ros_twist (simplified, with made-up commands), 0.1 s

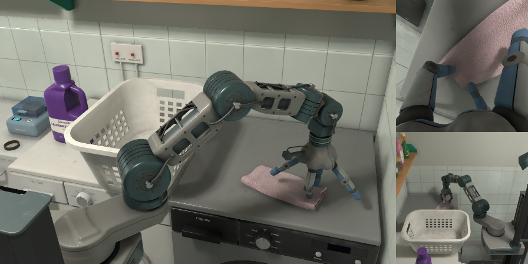R 486 -497 40, 1 0 -100, 98 -21 1, 41, tips 0 -30 158, 123 0 139, 0 30 157, -123 0 139. Camera -529 -493 811, 81 28 -51, 31 -95 -3

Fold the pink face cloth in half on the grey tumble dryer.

twist: {linear: {x: -0.003, y: 0.001, z: 0.024}, angular: {x: 0.00, y: 0.00, z: 0.00}}
gripper: {position: 0.042}
thumb: {thumb_x: 0.000, thumb_y: 0.000, thumb_z: 0.000}
index: {index_x: 0.000, index_y: 0.000, index_z: 0.000}
middle: {middle_x: 0.000, middle_y: 0.000, middle_z: 0.000}
ring: {ring_x: 0.000, ring_y: 0.000, ring_z: 0.000}
